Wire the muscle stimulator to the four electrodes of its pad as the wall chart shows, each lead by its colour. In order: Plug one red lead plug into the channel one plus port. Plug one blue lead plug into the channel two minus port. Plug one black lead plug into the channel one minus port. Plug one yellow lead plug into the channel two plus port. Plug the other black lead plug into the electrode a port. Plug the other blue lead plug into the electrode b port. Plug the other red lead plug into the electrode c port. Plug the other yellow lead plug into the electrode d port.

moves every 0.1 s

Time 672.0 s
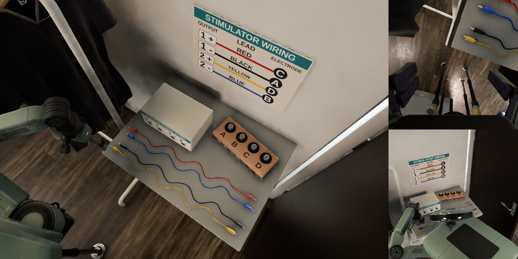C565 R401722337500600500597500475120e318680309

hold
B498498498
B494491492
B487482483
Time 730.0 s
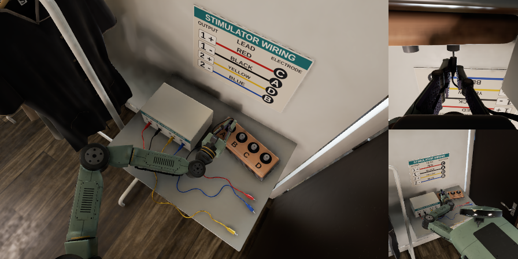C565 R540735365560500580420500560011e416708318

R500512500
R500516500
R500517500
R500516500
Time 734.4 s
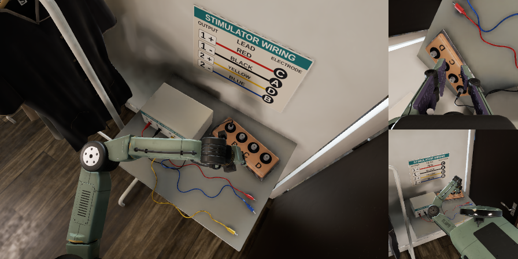C565 R541716317541590517410543489028e430688312

R519512459484491507500
R518515460486489508500e535500491
R518518460489488510500e536498488
R515521464491487511500e535499487
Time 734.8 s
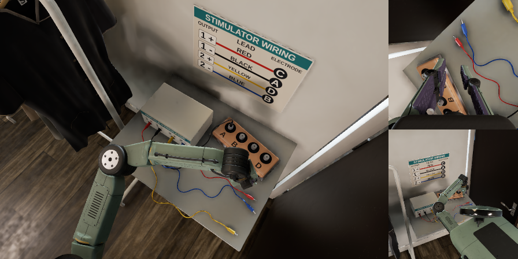C565 R549722300529596503410529468028e445689309

R514524468493486511500e535502486
R512527473495485511500e533504486
R509528478497485512500e531505486
R506528484498485512500e529505486
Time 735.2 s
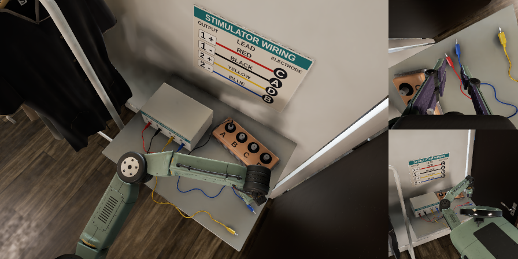C565 R554732289513599500416511448028e459690303

R504527489499486511500
R503524495500489508500
R501516498500493505500
R500508499
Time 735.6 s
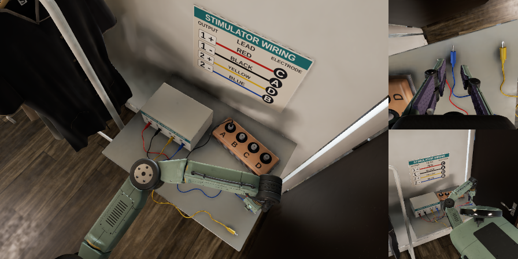C565 R555742286500600500424500435028e466693300

hold
hold
hold
R499510499
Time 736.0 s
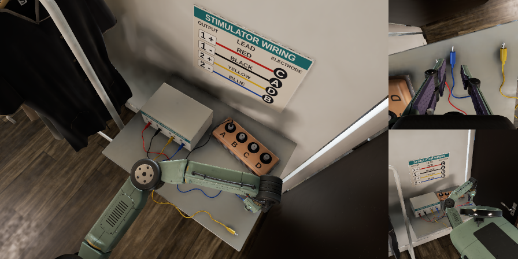C565 R555742286500600500425500434028e466693300

R498520498500501500500
R498523499
R499519499e498506503
R500513500
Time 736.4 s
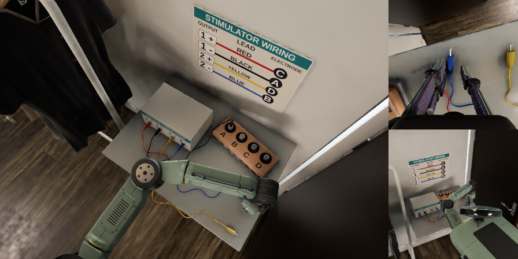C565 R554750285500600500424500435028e466697301

R500508500
hold
hold
hold
R500500500500500500472
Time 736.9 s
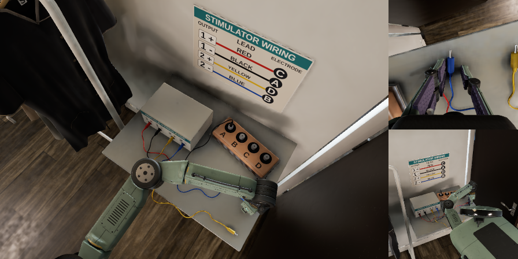C565 R554752285500600500424500435028e466697301

hold
hold
hold
hold
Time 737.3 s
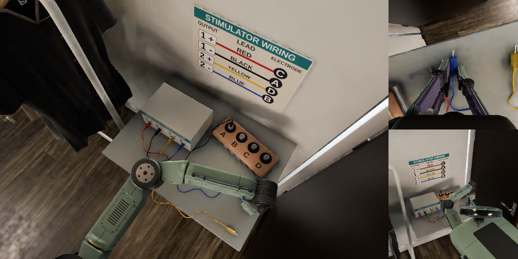C565 R554752285500600500424500435012e466698301

hold
hold
hold
R500495501502501500500
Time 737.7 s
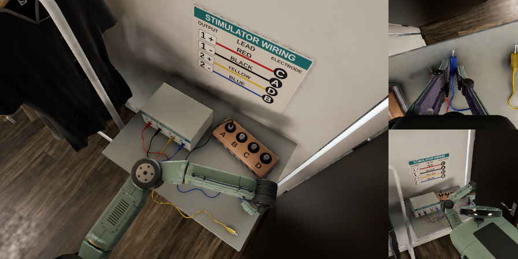C565 R554752285500600500424500435011e466698301

R499485502505503500500
R498477505509506499500
R497474509513509499500
R495475514516511499500e494475495
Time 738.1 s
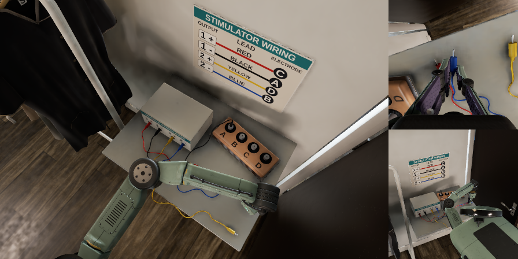C565 R554745287502599512419508441011e465692300

R494477517517512500500e491475496
R493480520517511500500
R492483523517511499500e487490504
R491485525517512499500e484497508
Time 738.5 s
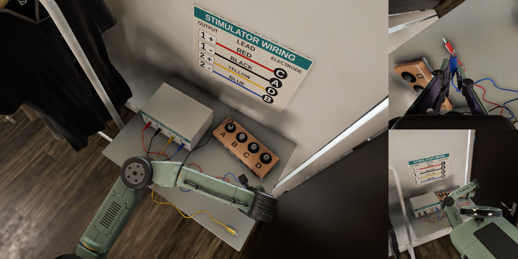C565 R551736295506594535411521459011e461684300

R490487526517512499500e483494507
R490489526517511499500e483495507
R490491526517511499500e481502511
R490493527517511499500e479503511
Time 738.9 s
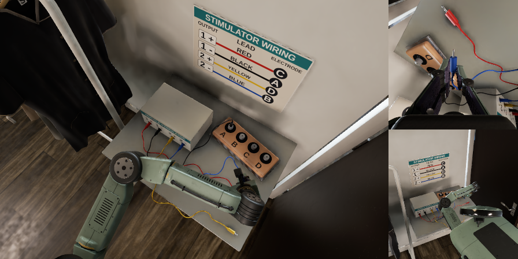C565 R547731306515583554406529481011e453683303

R490493527517512499500e478505512
R490493527517511500500e477507512
R491494527516511499500e475507512
R491496528517511499500e473511513
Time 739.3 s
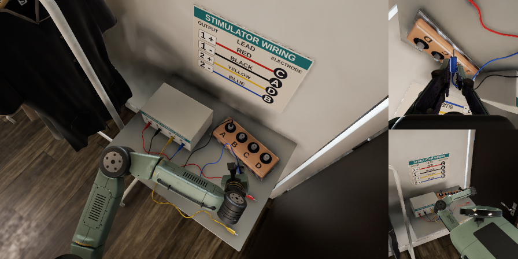C565 R542728317525567569405532504011e443685308

R491495528517512499500e471510512
R492495528517512499500e470505509
R493495528517512499500e471510509
R495495528517512499500e471516510
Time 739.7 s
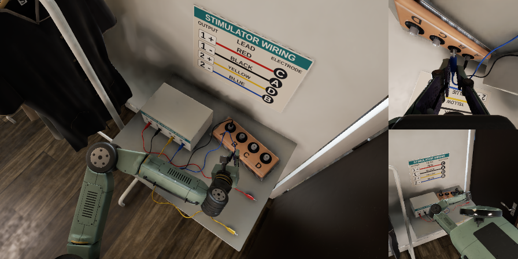C565 R539726329539549578408529527011e431689312

R496497529517511499500
R499498529517511499500
R504499528517512499500
R509502526517512499500
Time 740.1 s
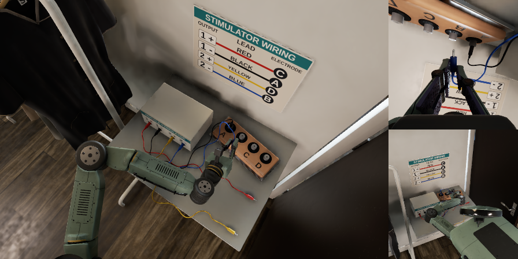C565 R539725341552529580415520548011e421693315

R515505523517512498500
R519507520517512498500
R521508519517512499500
R520509517515511499500
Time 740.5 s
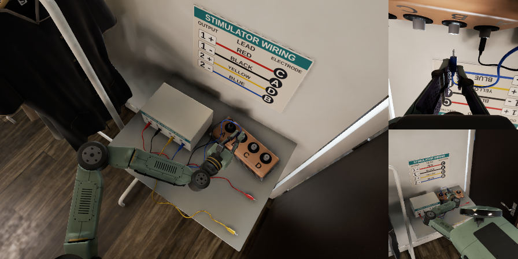C565 R546728350565509575424508565011e419700316

R517509514512509499500
R512507511508506499500
hold
hold
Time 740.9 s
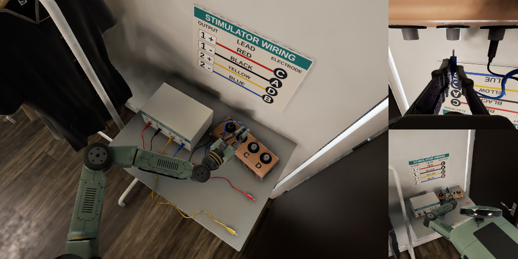C565 R551730354572500570430500572011e420705317

hold
hold
R500503500
R500506500
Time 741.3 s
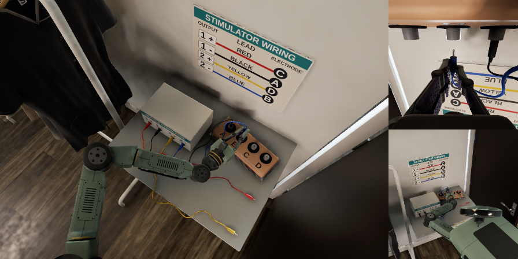C565 R551731354572500570430500572011e420706317

R500508500
R500508500
R500508500
R500508500e503502500
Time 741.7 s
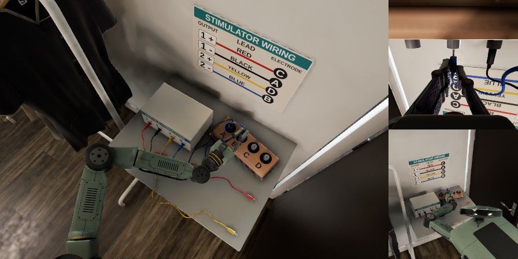C565 R551734354572500570430500572011e420708318

R500509500
R500511500
R500515500
R500517500
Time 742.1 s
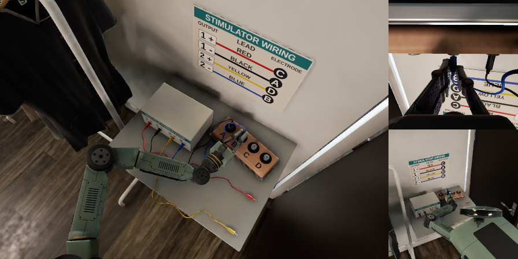C565 R551736354572498570430500572011e421710318

R500516500
hold
R500507500
R500503500
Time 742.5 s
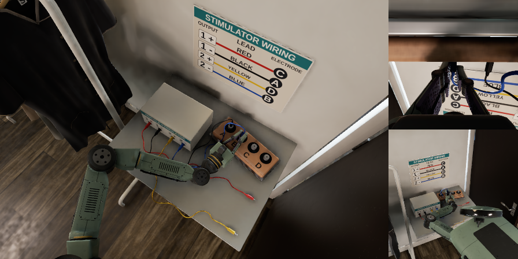C565 R551738354572498570430500572011e421711318

R500500500
R500498500
hold
hold
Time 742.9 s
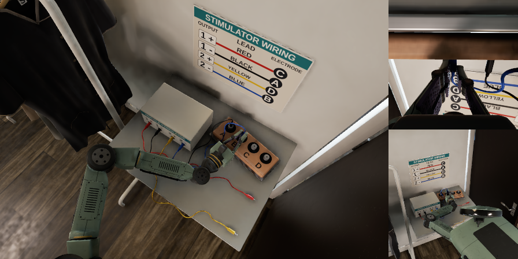C565 R551738354572500570430500572011e421710318

R500498500500500500517
hold
hold
hold
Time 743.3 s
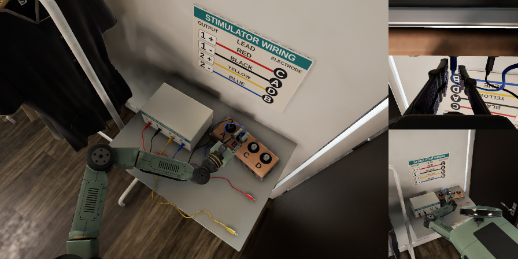C565 R551737354572500570430500572022e421709318

hold
hold
R494499495
R485497486
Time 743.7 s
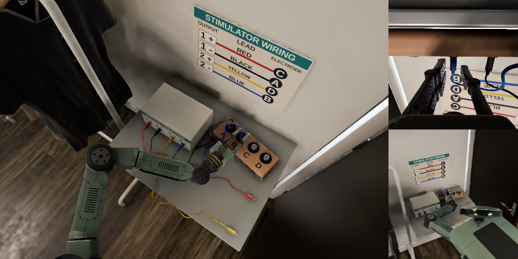C565 R550737353572500570430500572028e420709318

R479493480497499500500
R479490480492499500500
R483489483487499499500
R488490489483498499500
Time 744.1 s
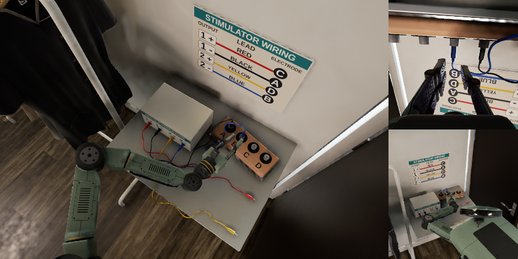C565 R542734345571507570430508571028e412705317

R492490492480498500500e490479496
R494489493480498500500e492476495
R494488494480497500500
R495488496480497500500
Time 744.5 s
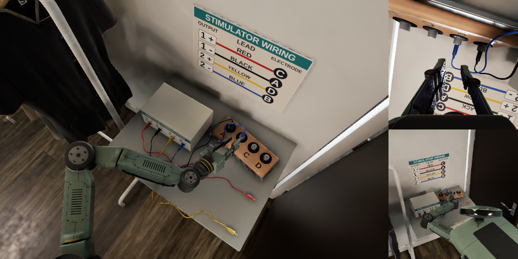C565 R539729342569526568427527563028e409696315

R496486496480497500500
R496485496480497500500
R497485496480496500500e498488496
R498484496481496500500e500500500
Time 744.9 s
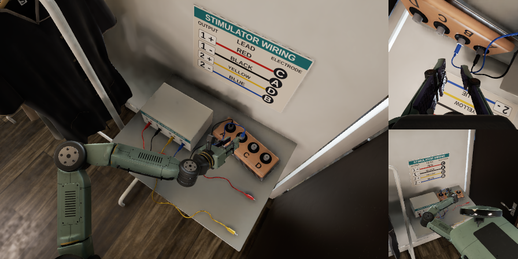C565 R537723341566544561425544549028e407689313

R499486493481496501500e503500500
R501486490480496501500e506496499
R503486487480496501500
R504488485480496501500
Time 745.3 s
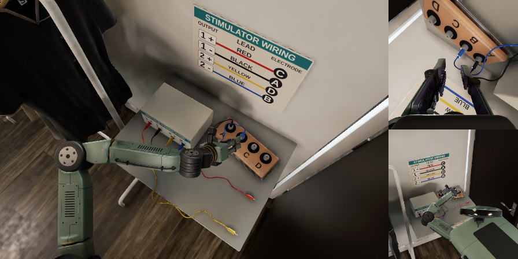C565 R537717337562560550422555531028e409688313

R505491484481495502500
R506493482481494502500
R508496480481494502500
R509498478481494503500e521497499
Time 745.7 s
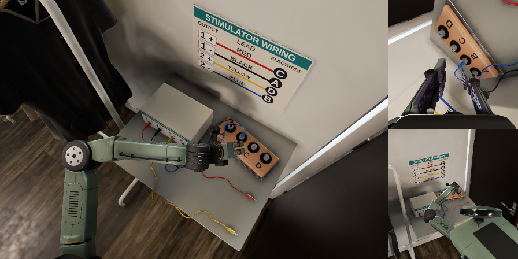C565 R540714329558573536420559509028e416687313

R510501478482494503500e522497498
R511502477482493503500e523498498
R511504477482492504500e524500498
R512505476482491505500e526500497
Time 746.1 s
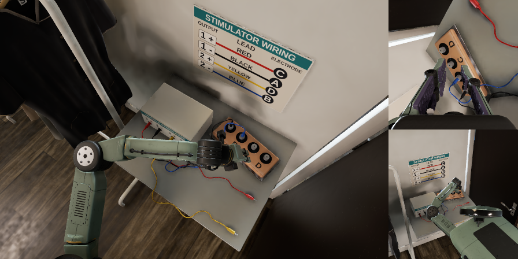C565 R544715320551583521417554486028e426686312

R512507475483491506500e526500496
R512509475484490506500
R511511475485489507500
R511514476487488508500
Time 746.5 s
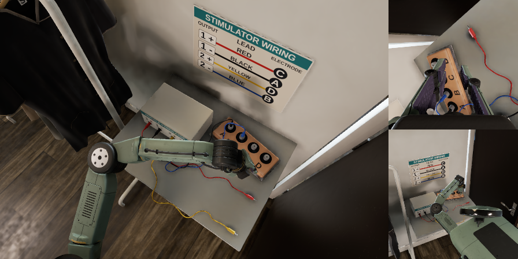C565 R549718311543590509417543465028e437687311

R510517478489487509500
R509519480490486510500
R508520483492485510500
R507521485493485511500e526499489
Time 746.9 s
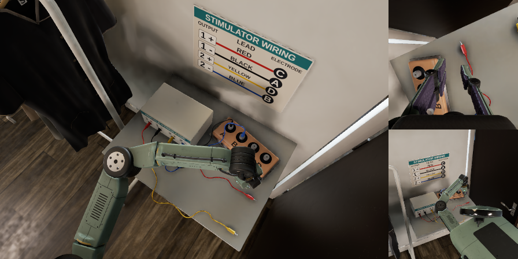C565 R553726301528596500422523441028e448688307

R505521488495485511500
R504521490497484511500
R503521492498484511500
R502521494499484512500
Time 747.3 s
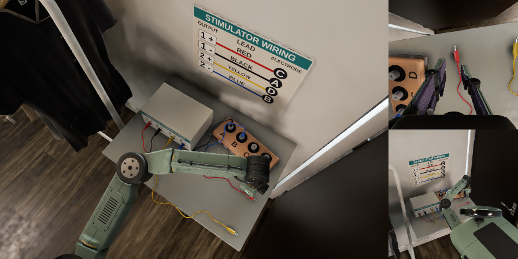C565 R555734297515599499433509426028e458688303

R501519496500486511500
R500517497501488508500
R500513499501492505500
hold
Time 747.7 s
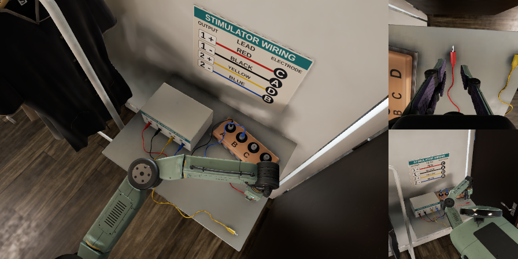C565 R555742296501600500449500414028e465691300

hold
hold
hold
hold
R500511500e500501501
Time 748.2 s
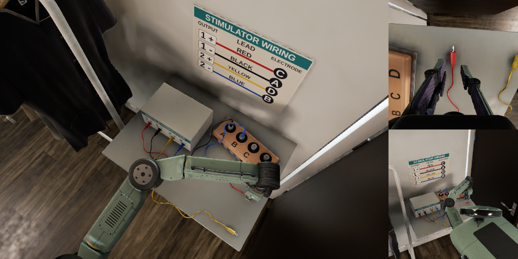C565 R555742296500600500449500414028e465691299

R500521500
R500524501
R500519500
R501512500
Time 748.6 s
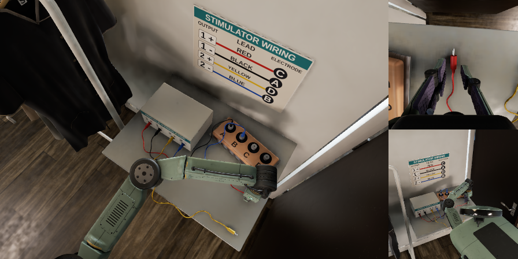C565 R555750296500600500449500414028e465694301

R500508500
R500503500
hold
hold
R500500500500500500472
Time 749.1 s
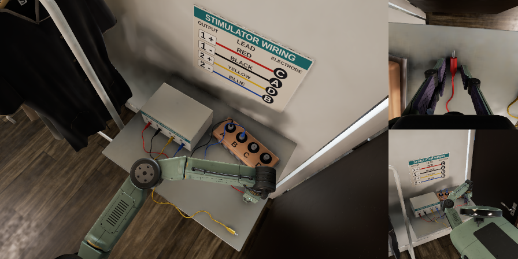C565 R556752296500600500449500414028e465695301

hold
hold
hold
hold
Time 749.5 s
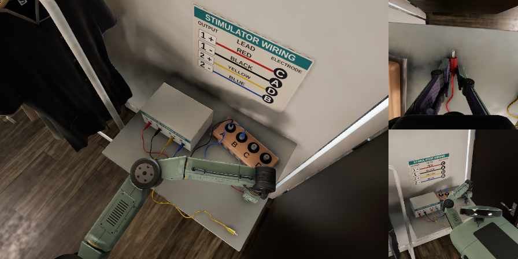C565 R555752296500600500449500414012e465695301

hold
hold
hold
R500496500501501500500
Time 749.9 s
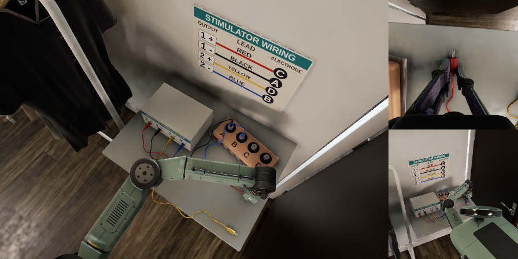C565 R555752296500600500449500414011e465695301

R500488501503503501500
R500482502507506501500
R499480503512509501500e503479491
R498481505515512502500
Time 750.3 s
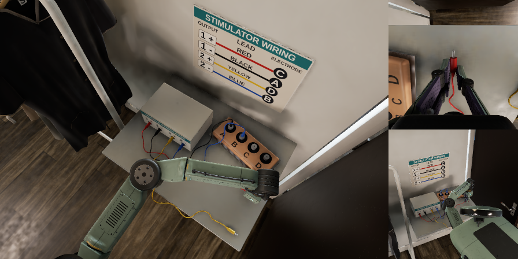C565 R555746297499600510442508419011e466690299

R498481506516513502500
R498482507515512502500
R497483509516512502500e498493498
R497484511515512502500
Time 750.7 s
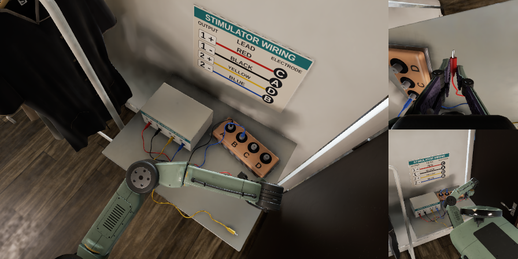C565 R554739300500595532428522434011e465684297

R496485513515512502500
R496485514516512502500e492496503
R495487514516512501500e491499506
R495490516515512502500e489500507
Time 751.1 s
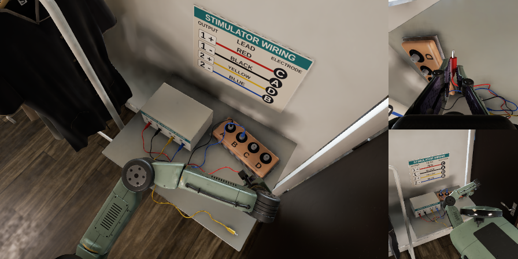C565 R553733305505586551418533453011e462682298

R495490517515512502500e488502508
R495492517515512502500e486502509
R494493517516512502500e484504511
R494493518516512502500e484504511
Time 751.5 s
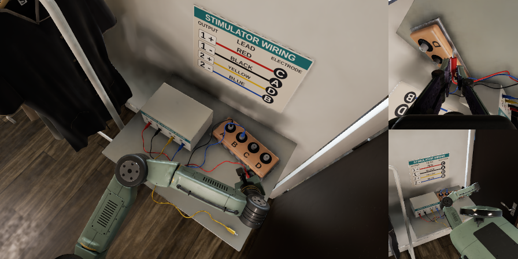C565 R550729312513573567411538476011e457683301

R495494518515512502500e483503510
R497494519515512501500e483507511
R497495518516512501500e482506511
R498496518516512502500e482507511
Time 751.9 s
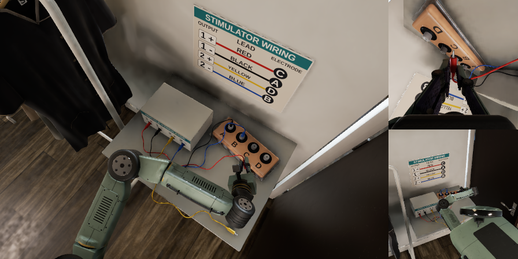C565 R548727320524557578408539501011e450685306

R499496519516513502500e482510511
R501497519515513502500e481509510
R503498519515512501500e482513511
R506499517515512501500e485515510
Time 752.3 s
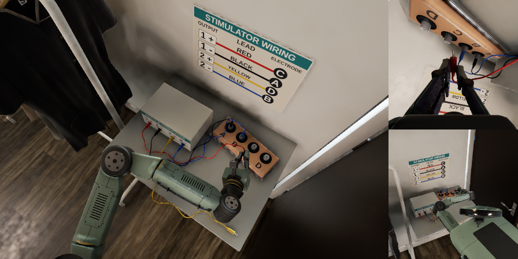C565 R549725327538540583409533525011e442689310

R509501517515512502500
R512503515516512502500
R513503514516513501500
R513504512515513501500
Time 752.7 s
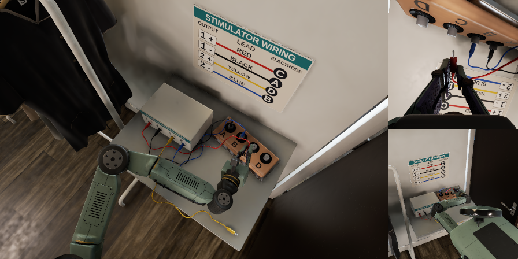C565 R553726334551523583414522546011e439692312

R513505512515513502500
R514505512516513502500
R514506512515513501500
R513506511513511501500
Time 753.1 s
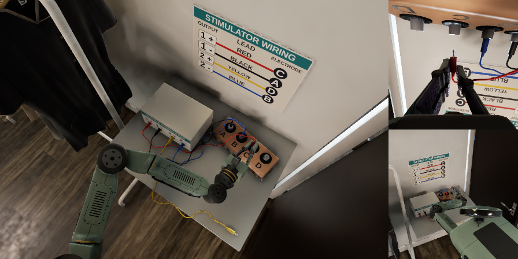C565 R559728339565507576424508564011e436694313

R511506510511509501500
R509505507507506501500
R504503504
hold
